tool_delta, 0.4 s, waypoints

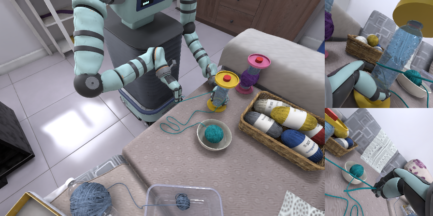R 43 525 422, 19 93 -33, 44 -38 -82, 0, tips 12 41 103, 19 39 104, 3 37 105. L 257 642 500, -43 26 -87, -90 0 44, 46, tips 14 -14 104, 18 -74 107, 4 -72 105. Camera 677, -3 81 59, 100 4 0

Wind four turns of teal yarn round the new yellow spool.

R377522504489481529500t504517492i496487493m502493497 L499500501500500499484t500481496i500506500m499512498
